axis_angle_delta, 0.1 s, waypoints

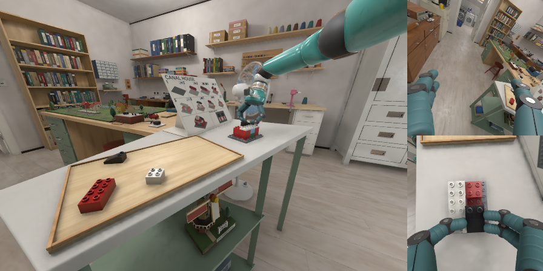R 450 -624 57, 6 37 -93, 99 -12 2, 26, tips 0 -22 129, 12 21 130, -12 21 129. L 155 416 380, 93 1 -37, 15 -92 37, 126, tips 0 75 145, 12 -74 147, -12 -74 147. Base. Head -45 19. Camera 168 -66 202, 67 -67 -33, -71 -71 0

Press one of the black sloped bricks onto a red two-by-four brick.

right position: 0.0 0.0 0.1; rotation: 0.94 -0.21 -0.28 0.3; gripper: 2.9; thumb: 0.0 -0.2 -0.1; index: 0.0 0.3 0.0; middle: 0.0 0.2 -0.1
left position: 0.0 0.1 0.0
base: 0.0 0.0 0.0
head: 0.7 -0.2
